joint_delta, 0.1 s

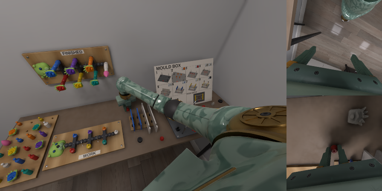R joints 49 19 -36 70 78 -121 -104, 555 -224 22, 0 0 -100, -18 -98 -1, 22. L joints 14 117 -46 135 98 -51 130, 252 436 130, 1 -2 -100, -99 13 -2, 110. Torso joints 339. Base. Head -36 44. Camera 132 -48 579, 58 -42 -70, -59 -81 0

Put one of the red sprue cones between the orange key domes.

R501533512579586403592494 L500500500501499500501500 B500500500
